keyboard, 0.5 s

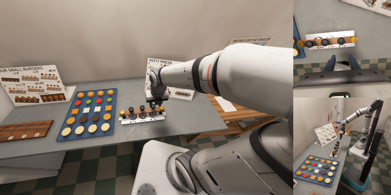R 51 475 322, -1 100 7, 99 0 13, 42. Base. Head 15 52. Camera 685, 0 78 62, 100 0 0

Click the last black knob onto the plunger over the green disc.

> d1 r6 s5
